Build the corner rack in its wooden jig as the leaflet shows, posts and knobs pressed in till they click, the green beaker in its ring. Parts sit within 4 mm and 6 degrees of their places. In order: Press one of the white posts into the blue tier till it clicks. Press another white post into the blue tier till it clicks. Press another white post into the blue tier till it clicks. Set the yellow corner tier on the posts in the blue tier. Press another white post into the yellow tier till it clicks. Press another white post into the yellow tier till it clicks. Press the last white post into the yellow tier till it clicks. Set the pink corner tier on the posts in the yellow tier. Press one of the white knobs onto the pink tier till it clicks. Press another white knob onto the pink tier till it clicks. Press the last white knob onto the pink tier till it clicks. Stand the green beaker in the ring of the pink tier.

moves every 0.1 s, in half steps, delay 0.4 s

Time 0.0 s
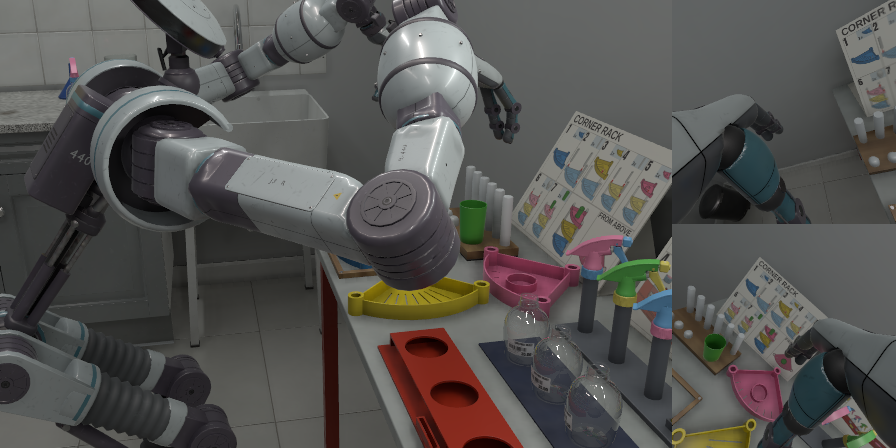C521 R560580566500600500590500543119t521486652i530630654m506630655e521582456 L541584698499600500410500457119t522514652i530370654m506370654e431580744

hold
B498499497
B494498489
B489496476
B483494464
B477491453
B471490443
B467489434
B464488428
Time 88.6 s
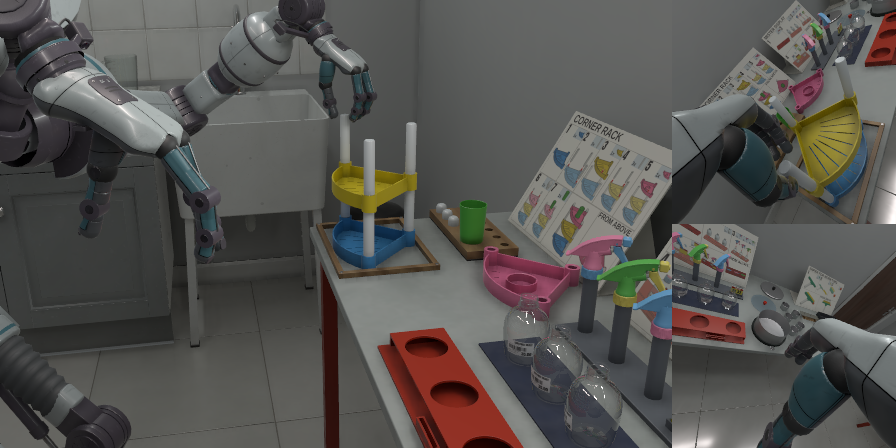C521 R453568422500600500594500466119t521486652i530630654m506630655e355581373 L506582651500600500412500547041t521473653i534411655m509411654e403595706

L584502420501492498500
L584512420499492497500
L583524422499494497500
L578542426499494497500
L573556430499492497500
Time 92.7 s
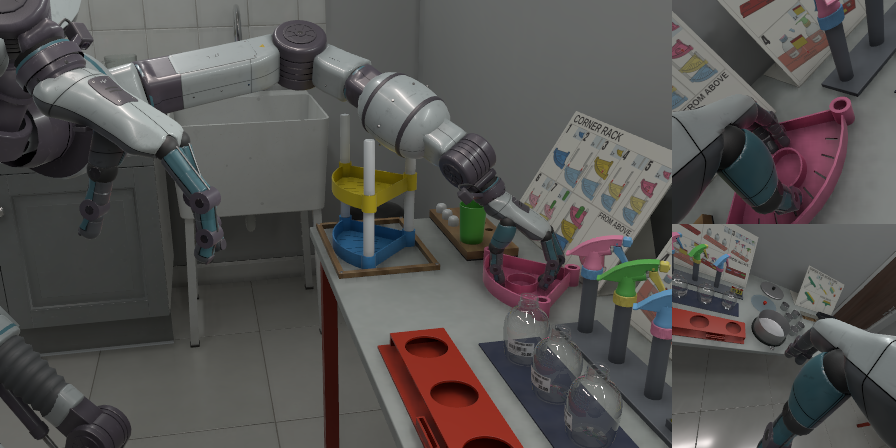C521 R453568422500600500594500466119t521486652i530630654m506630655e355581373 L590651570500600500402500521060t522483653i534402655m509402654e481554644

Lt501478497i499507499m500508498
Lt502467493i499512497m500514496
Lt503466492i498515497m499515495
Lt503466492i498517497m499518495
hold
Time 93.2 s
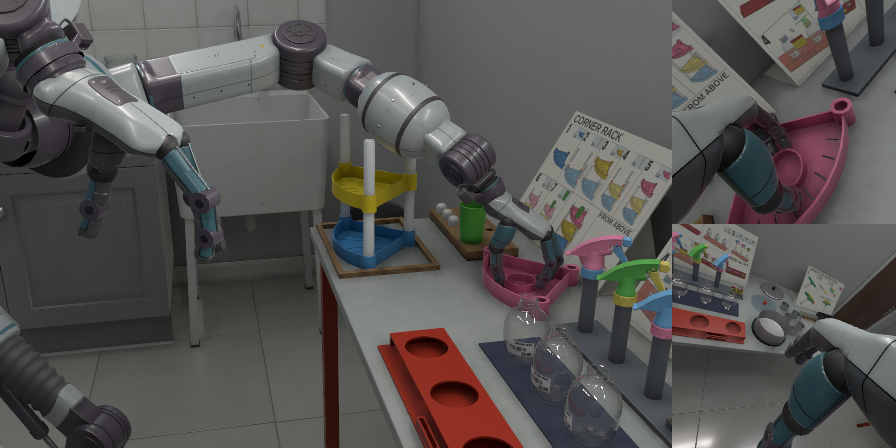C521 R453568422500600500594500466119t521486652i530630654m506630655e355581373 L590651570500600500402500521053t521481653i534408654m509407654e481554644

hold
hold
L499474502e495494509
L499444502e490480513
L500410500e486468515
L499394497e486462512
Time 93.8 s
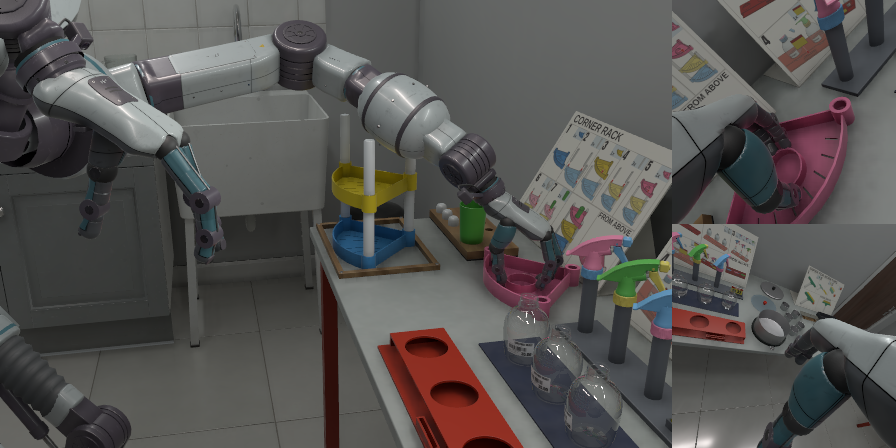C521 R453568422500600500594500466119t521486652i530630654m506630655e355581373 L590651570500600500402500521051t522479653i534408655m509407654e481554644

L499384497
L498382499
L500382500
L498382503
L488384509
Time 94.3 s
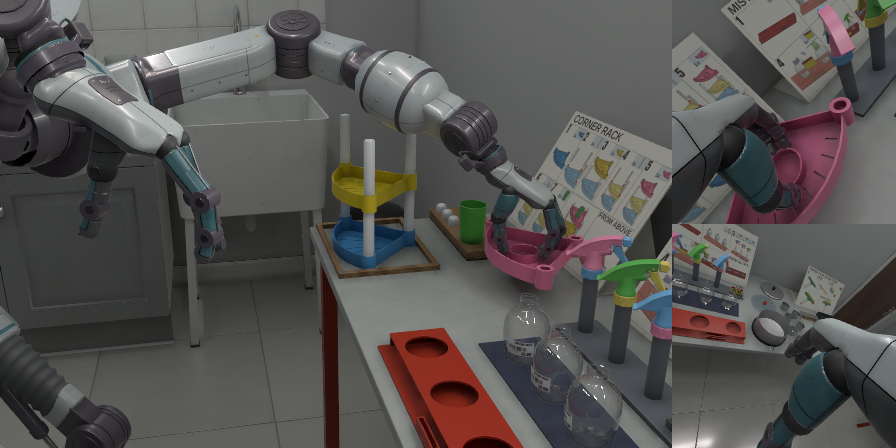C521 R453568422500600500594500466119t521486652i530630654m506630655e355581373 L590633570500600500402500521051t522479653i534408655m509407654e479548647

L472390518e471466529
L450404535e459478552
L433420548
L421434557500498500500
L415442558
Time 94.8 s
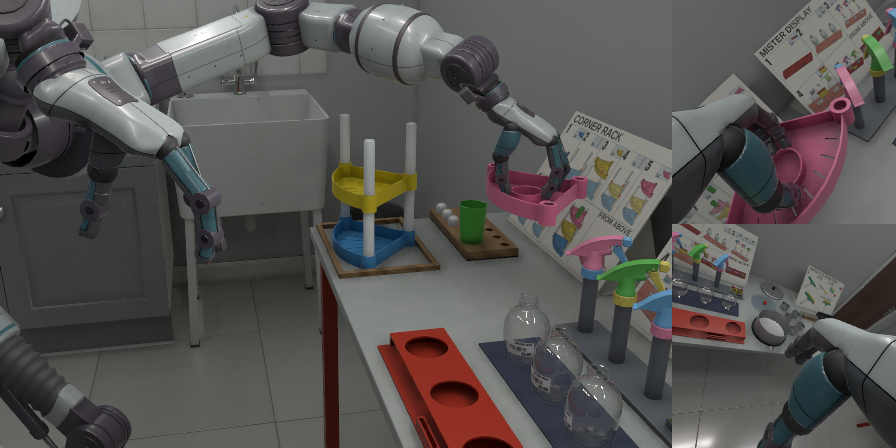C521 R453568422500600500594500466119t521486652i530630654m506630655e355581373 L588603571500600500402500521051t522479653i534408655m509407654e474537649

L414446560
L414448560
L410456562
L408464566e436542571
L406476567
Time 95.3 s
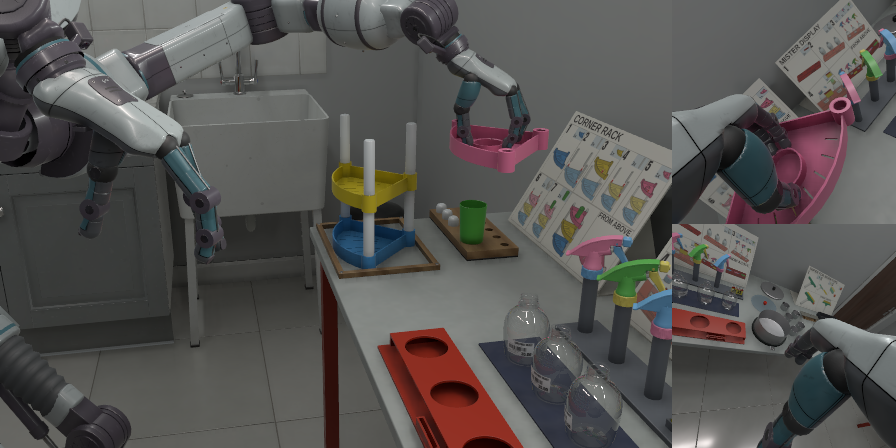C521 R453568422500600500594500466119t521486652i530630654m506630655e355581373 L570584584502600500402502520051t522479653i534408655m509407654e460533666

L404486568
L404492565
L404492568
L404492568
L406492567
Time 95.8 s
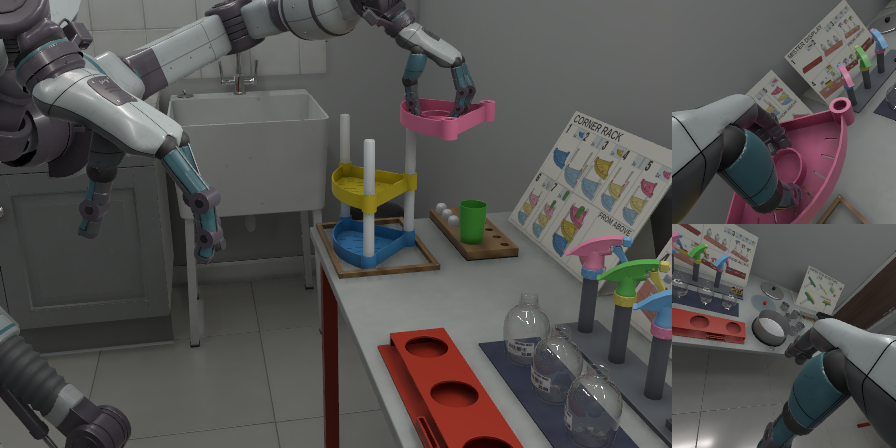C521 R453568422500600500594500466119t521486652i530630654m506630655e354581373 L544574602502600500402502520051t522479653i534408655m509407654e439545689

L414494560
L428500550
L455516531
L480528514
L495526504
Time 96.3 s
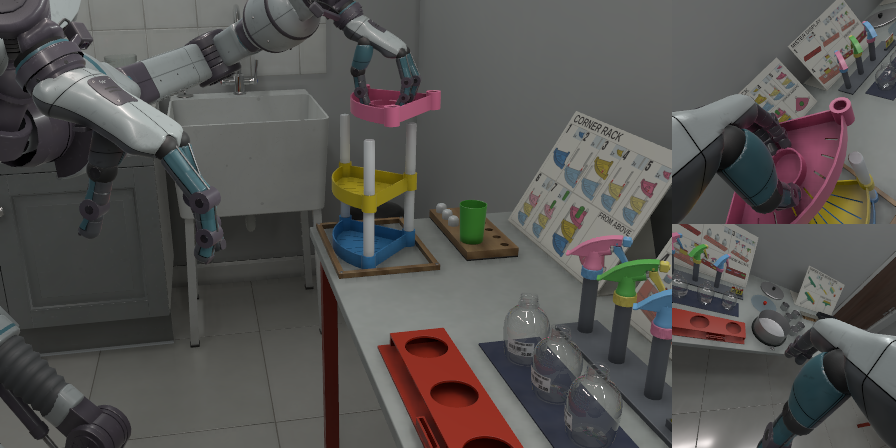C521 R453568422500600500594500466119t521486652i530630654m506630655e354581373 L520572619502600500402502520051t522479653i534408655m509407654e422567702

L500516500
L500510500501500503500
L500510500
hold
hold
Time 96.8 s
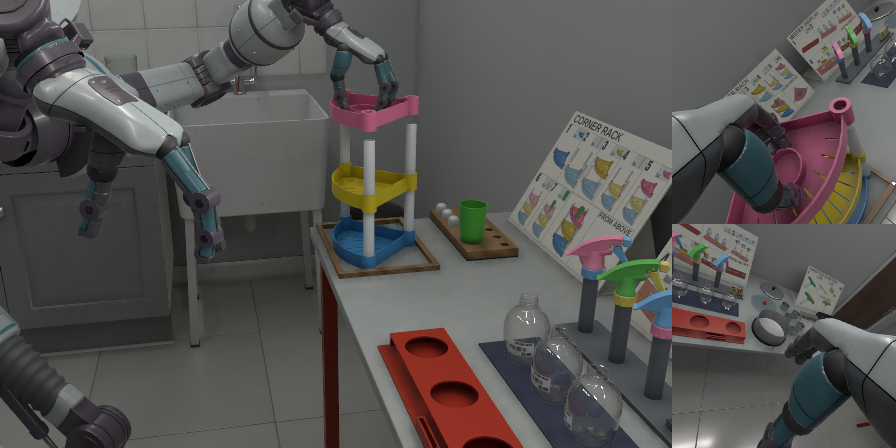C521 R453568422500600500594500466119t521486652i530630654m506630655e355581373 L514577624501600500402501520051t522479653i534408655m509407654e418576703

hold
hold
L500500500498500499500
L501502498
L503506499498500499500
L500510500
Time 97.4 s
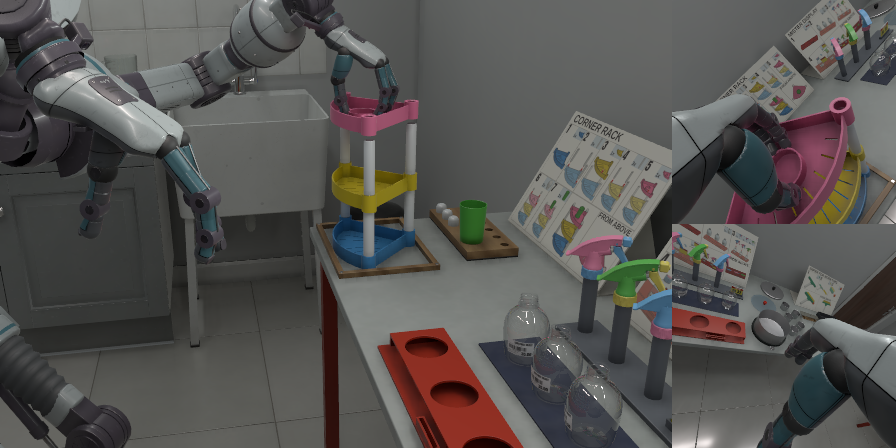C521 R453568422500600500594500466119t521486652i530630654m506630655e355581373 L514578624500600500402500520051t522479653i534408655m509407654e418576703

L500512500
L500512500
L500510500
L498510499
L498510499
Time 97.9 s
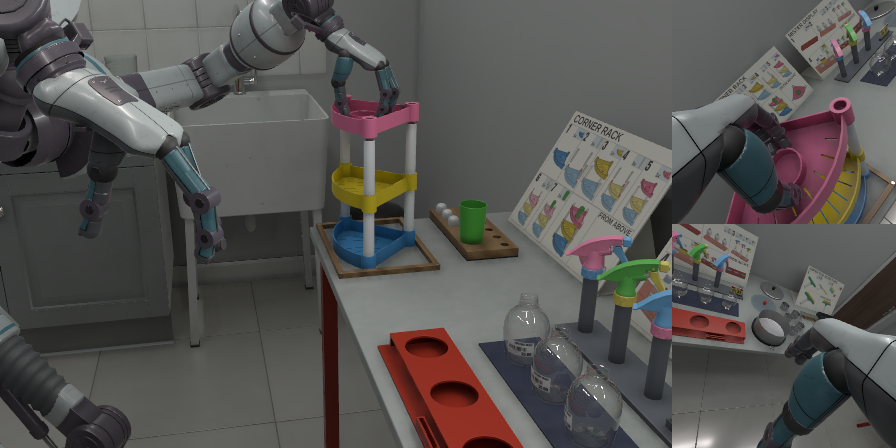C521 R453568422500600500594500466119t521486652i530630654m506630655e355581373 L514580624500600499402501520051t522479653i534408655m509407654e417577704

L500512500
L500512500
L500512500
L500510500
L500510500
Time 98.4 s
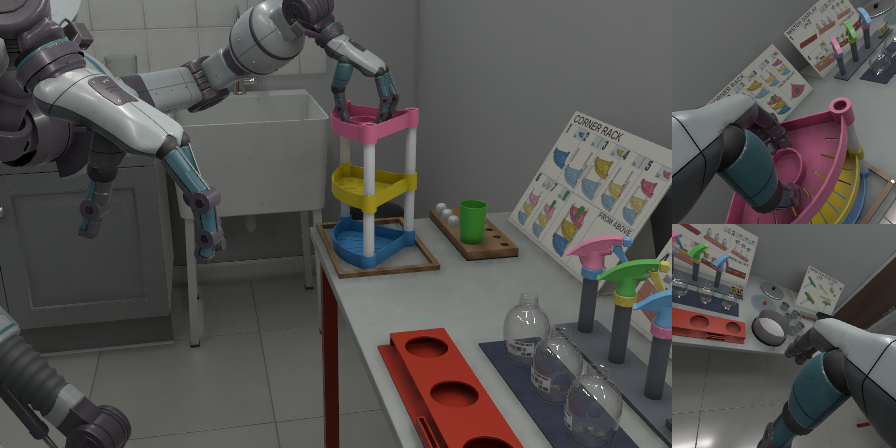C521 R453568422500600500594500466119t521486652i530630654m506630655e355581373 L514583623500600499402501520051t522479653i534408655m509407654e416579704

L500498500
hold
hold
hold
hold
